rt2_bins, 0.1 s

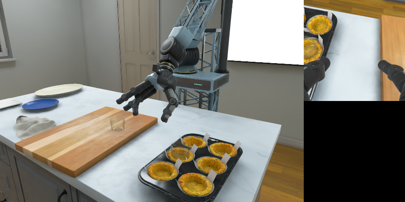R 738 215 143, 68 7 -73, 13 -99 3, 93, tips 0 -59 175, 30 124 158, 0 57 178, -30 124 158. Camera 1339 657 428, -77 -56 -30, -58 81 -1

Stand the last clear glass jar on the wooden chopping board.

0 131 147 128 129 127 129 97 128 128 128 128 128 128 128 128 128 128 128 128
